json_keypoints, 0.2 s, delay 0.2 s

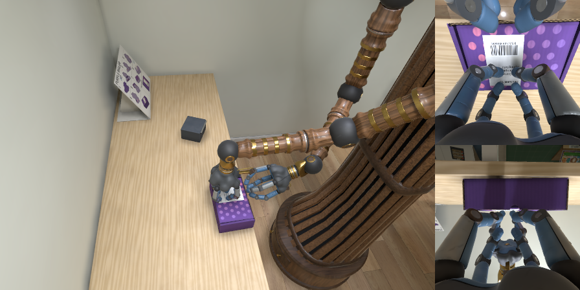R 583 48 107, 90 3 -43, 28 72 64, 33, tips 0 -27 179, 26 0 179, 0 26 179, -27 0 179. L 704 51 89, 0 0 -100, -73 69 0, 31, tips 0 26 179, 25 0 179, 0 -25 179, -26 -1 179. Base. Camera 873 691 1107, -13 -67 -73, -99 15 5
{"right": {"points": [474.9, 44.1, 157.7, 576.0, 28.7, 89.7, 590.7, 66.7, 123.6], "thumb": [0.0, -26.6, 179.2], "index": [26.5, 0.0, 178.9], "middle": [-0.4, 26.0, 179.2], "ring": [-26.7, -0.4, 179.0]}, "left": {"points": [703.3, 51.6, 208.5, 685.3, 68.9, 88.4, 722.3, 33.8, 88.6], "thumb": [0.0, 25.8, 179.3], "index": [24.9, 0.4, 179.3], "middle": [-0.1, -24.7, 178.7], "ring": [-25.9, -0.7, 178.6]}, "base": [0.0, 0.0, 0.000]}

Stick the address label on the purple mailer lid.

{"right": {"points": [431.6, 8.2, 182.5, 525.3, -15.6, 101.9, 549.0, 39.0, 149.1], "thumb": [0.0, -40.1, 179.1], "index": [39.9, 0.0, 179.0], "middle": [-0.4, 39.6, 179.2], "ring": [-40.1, -0.4, 179.0]}, "left": {"points": [702.5, 52.9, 202.7, 682.7, 71.9, 82.6, 723.0, 33.8, 82.7], "thumb": [0.0, 24.8, 179.3], "index": [24.8, -0.6, 178.3], "middle": [-2.3, -29.3, 180.9], "ring": [-29.0, 0.2, 180.6]}}
